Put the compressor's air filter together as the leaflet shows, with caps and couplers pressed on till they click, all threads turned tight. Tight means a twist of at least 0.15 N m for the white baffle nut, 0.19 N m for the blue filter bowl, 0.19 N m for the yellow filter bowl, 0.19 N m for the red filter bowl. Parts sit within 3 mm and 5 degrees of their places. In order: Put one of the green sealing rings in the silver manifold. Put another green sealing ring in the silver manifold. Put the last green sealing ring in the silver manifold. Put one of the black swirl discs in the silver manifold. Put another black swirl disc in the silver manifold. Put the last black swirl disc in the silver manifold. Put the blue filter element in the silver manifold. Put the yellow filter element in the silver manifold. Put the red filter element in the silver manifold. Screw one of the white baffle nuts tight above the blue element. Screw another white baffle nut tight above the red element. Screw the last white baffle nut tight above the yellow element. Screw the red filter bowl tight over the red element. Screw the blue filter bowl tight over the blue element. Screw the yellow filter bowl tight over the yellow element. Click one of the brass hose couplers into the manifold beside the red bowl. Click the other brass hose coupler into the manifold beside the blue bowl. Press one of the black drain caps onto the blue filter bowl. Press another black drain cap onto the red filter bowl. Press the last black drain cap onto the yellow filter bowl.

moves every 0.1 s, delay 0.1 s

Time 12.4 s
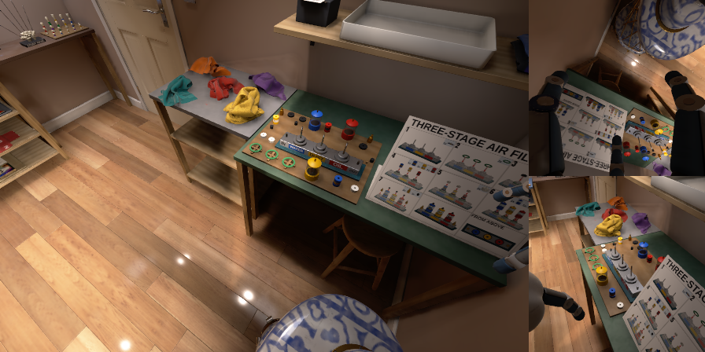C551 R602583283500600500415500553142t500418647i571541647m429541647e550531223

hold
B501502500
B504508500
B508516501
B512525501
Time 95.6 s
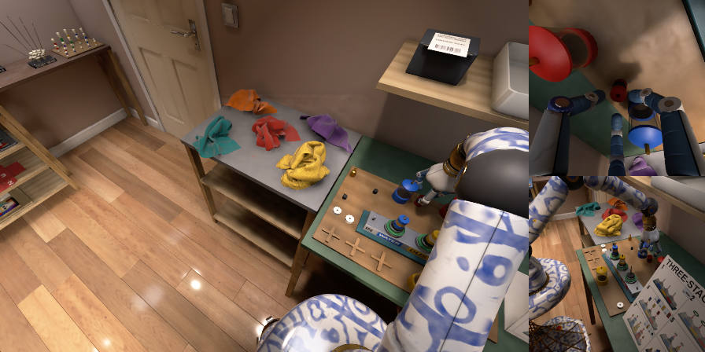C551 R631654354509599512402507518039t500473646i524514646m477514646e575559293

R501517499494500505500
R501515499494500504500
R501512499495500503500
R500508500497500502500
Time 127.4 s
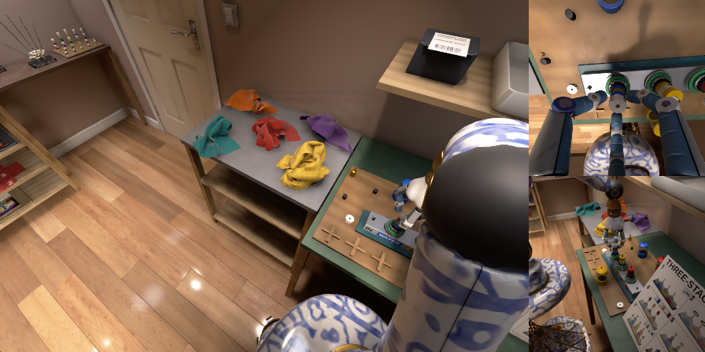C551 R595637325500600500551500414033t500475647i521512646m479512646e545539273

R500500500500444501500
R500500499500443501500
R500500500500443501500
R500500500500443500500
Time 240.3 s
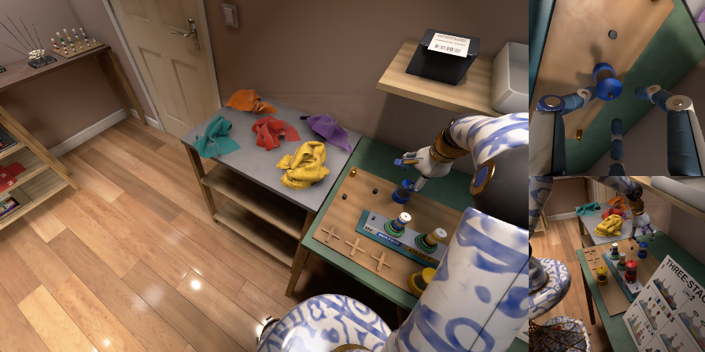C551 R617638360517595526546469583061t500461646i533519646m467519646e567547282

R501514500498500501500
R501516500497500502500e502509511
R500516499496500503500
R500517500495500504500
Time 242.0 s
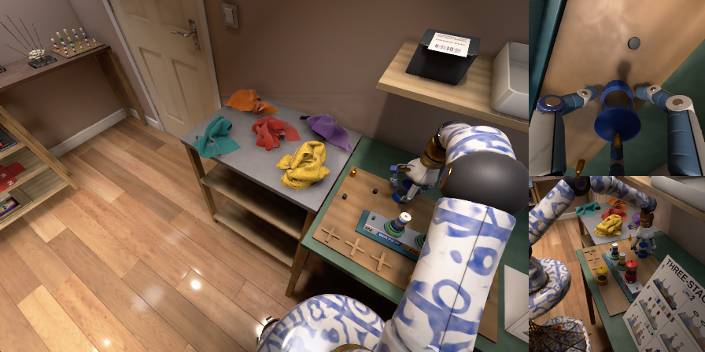C551 R618657360500600500549500587060t500461646i533519646m467519646e576565297

Rt500504500i496498500m504498500
Rt500503500i496498500m504498500
Rm504498500
Rt500503499i497498499m503498499
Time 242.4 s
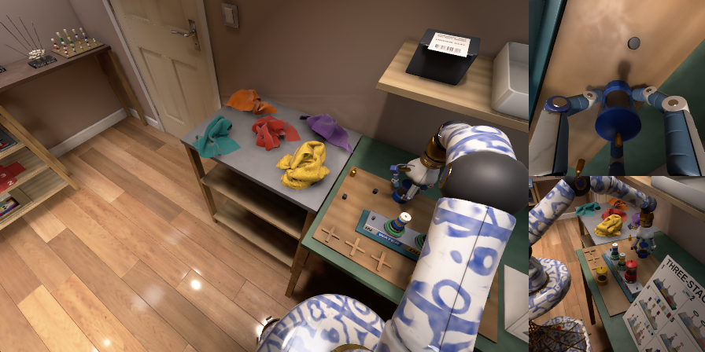C551 R618657360500600500549500587048t500469646i528516646m472516646e576565297

Rt500507498i491495497m509495497
Rt500512496i485492494m515491494
Rt500512496i485491494m515491494
hold
Rm515492494
hold
Ri485492494
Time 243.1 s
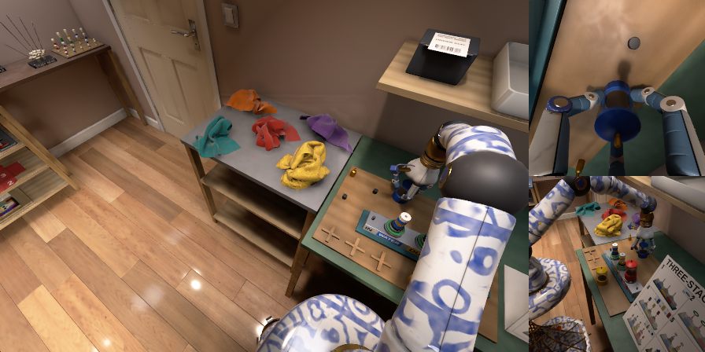C551 R618657359500600500549500587043t500471646i526515646m474515646e576565297

hold
hold
R497497496502498499500
R494493491504495497500
R491488486504485496500
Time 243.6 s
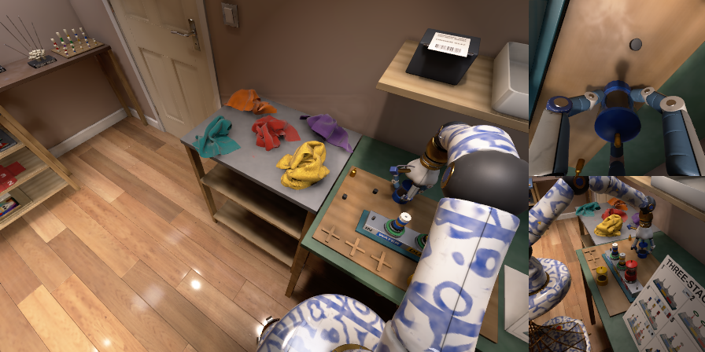C551 R617656358501600502547497588043t500472646i526515646m474515646e575564296

R489483483504474496500
R488477481502463495500
R487472479500455495500
R485468478498451496500
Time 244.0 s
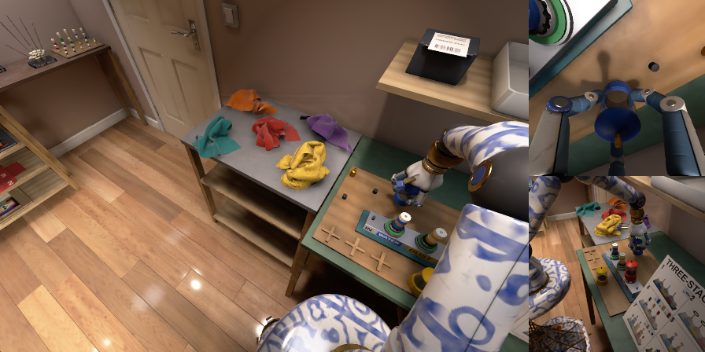C551 R612648351506599509503491600043t500471646i526515646m474515646e572552286

R485465477497451496500
R485464477496451496500
R485466477495451497500
R485470477495451499500
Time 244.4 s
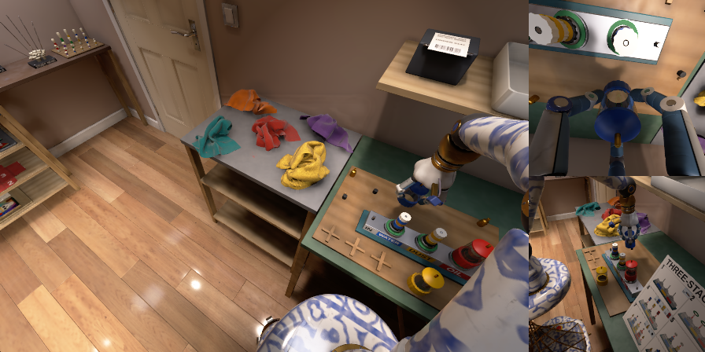C551 R606633341506599509434497575043t500471646i526515646m474515646e568541271

R484475476495452499500
R484484476495455500500
R485492478495462501500
R488499481495474502500
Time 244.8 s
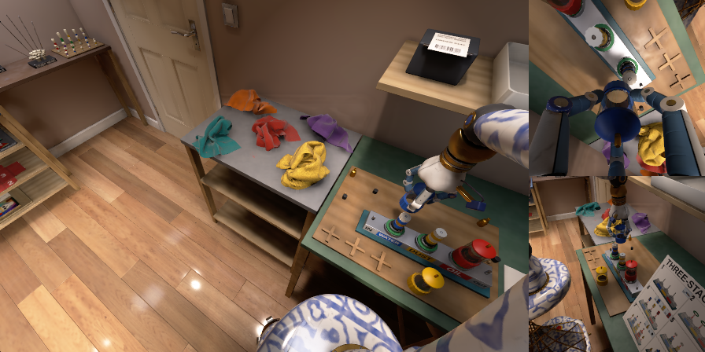C551 R599625330503600505401502515043t500472646i526515646m474515646e564536260

R490503485496486502500
R494502492
R498500497499499501500
hold
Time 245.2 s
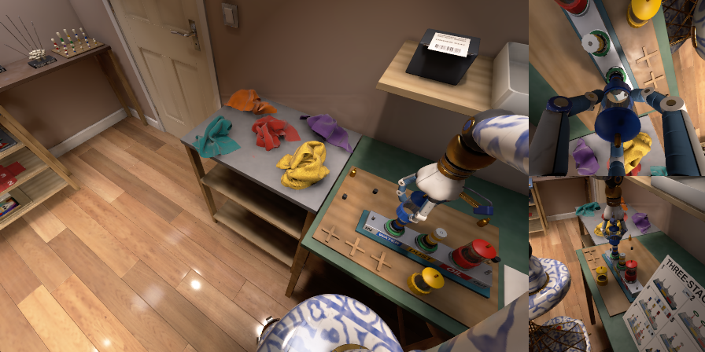C551 R595625325501600501400501496043t500472646i526515646m474515646e562534256

hold
R500500500
hold
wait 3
R503504499
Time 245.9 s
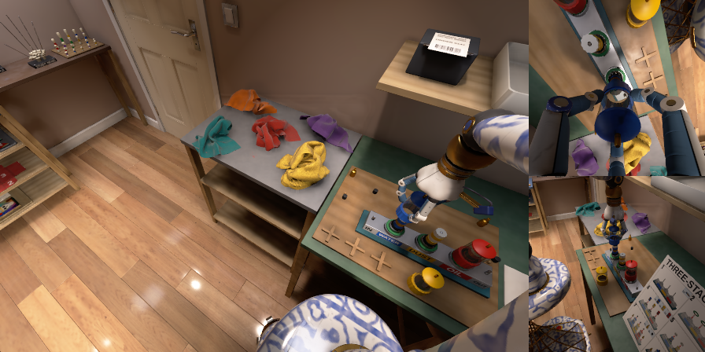C551 R595626325500600500400500496043t500472646i526515646m474515646e562534257

R505509498
R504518499
R501525500
R500527500
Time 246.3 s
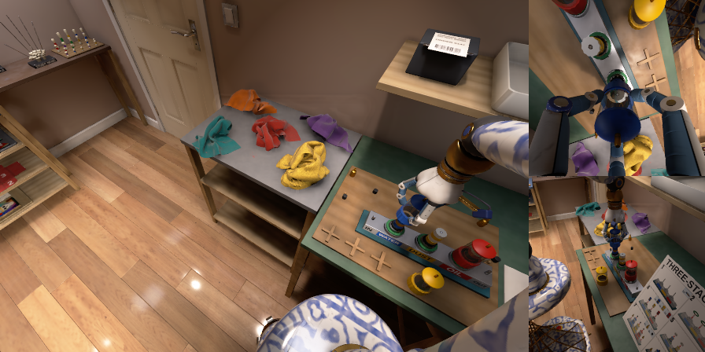C551 R596630324500600500400500496043t500472646i526515646m474515646e564535258

R500524499
R500518499
R500512500
R500507500
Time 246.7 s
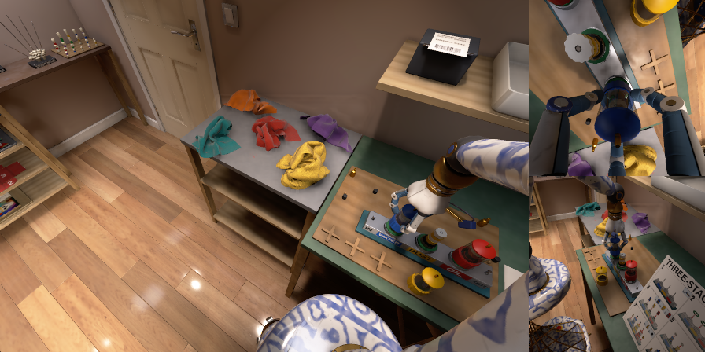C551 R596641324500600500400500496043t500472646i526515646m474515646e567537261

R500503500i484493494
R500501500
hold
hold
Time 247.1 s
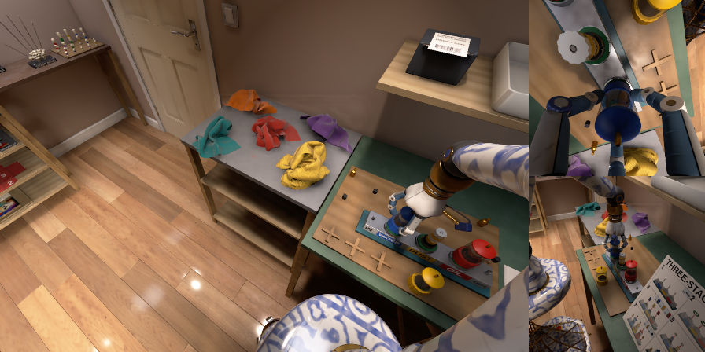C551 R596643324500600500400500496043t500472646i525515646m473516646e568537262

R500499499
R500499499500504500500
R500499499500524500500
R500499499500545500500i486493494m517492493
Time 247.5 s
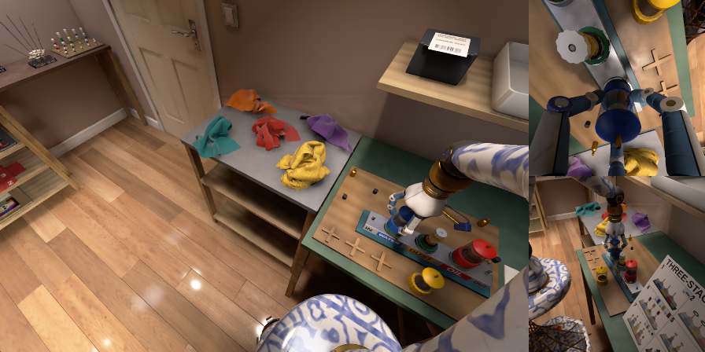C551 R596643324500600500400500498043t500472646i525515646m473516646e567537262

R499499499500555500500
R499499499500556500500
R499499499500556500500
R499499500500556500500
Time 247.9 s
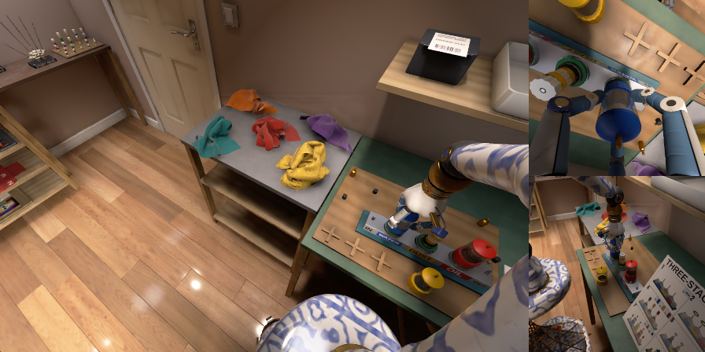C551 R596643324500600500426500567043t500473646i526515646m473516646e565537263

R499499500500556500500
R499498500500556500500
R499498501500556500500
R500499501500556500500i484494494
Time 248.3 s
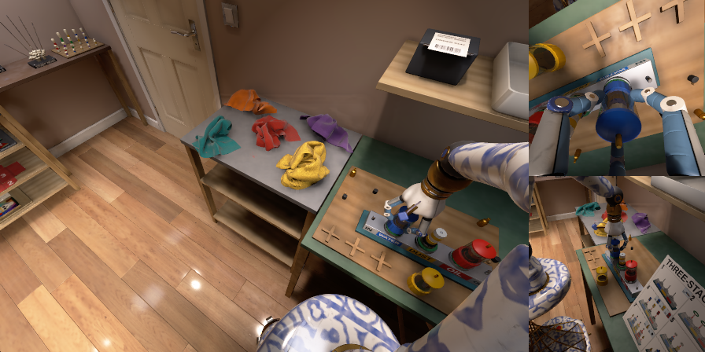C551 R596643324500600500502500600043t500473646i526515646m474516646e562537265

R500499501500556500500
R500498501500556500500
R500498501500556500500
R500499500500556499500
